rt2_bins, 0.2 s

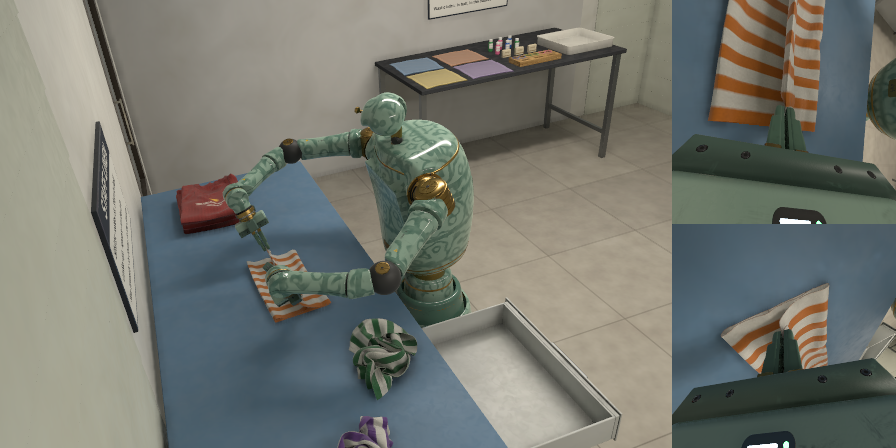R 563 -152 863, -30 35 -89, -95 0 32, 3. L 536 173 864, -28 -59 -76, -94 0 34, 2. Base. Camera 782 1626 1986, -23 -83 -51, -94 32 -9

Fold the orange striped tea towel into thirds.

0 136 129 118 126 131 130 241 136 128 118 130 133 126 255 128 128 128
